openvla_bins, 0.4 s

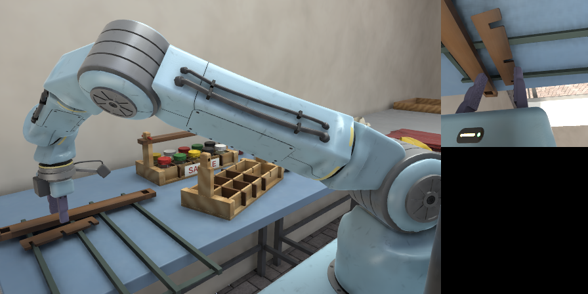R -337 147 681, -1 97 25, 71 18 -68, 49. Base. Camera 383, 0 -97 -26

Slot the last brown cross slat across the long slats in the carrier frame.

128 151 134 129 128 128 175 128 128 128
